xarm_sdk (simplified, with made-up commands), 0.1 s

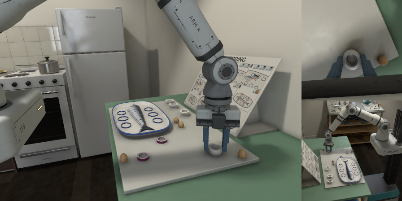R 658 -104 35, 1 0 -100, 88 -48 1, 40. Camera 350 -506 327, 27 92 -29, 95 -29 -4
arm.set_servo_cartesian([658.2, -104.3, 34.6, 179.4, -0.4, 61.2])
arm.set_gripper_position(306)

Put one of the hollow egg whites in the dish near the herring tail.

arm.set_servo_cartesian([658.4, -104.3, 40.3, 179.4, -0.4, 61.2])
arm.set_gripper_position(295)
